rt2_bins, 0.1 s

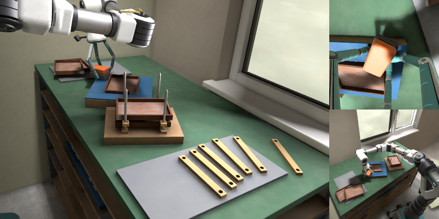R 481 -427 859, -13 -18 -98, 80 -61 0, 36, tips 0 -41 198, 6 15 194, -3 16 193. Base. Camera -730 -481 1290, 88 -17 -44, -15 -98 8

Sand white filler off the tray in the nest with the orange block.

0 141 131 130 128 128 128 224 128 128 128 128 128 128 127 127 128 128 128 128
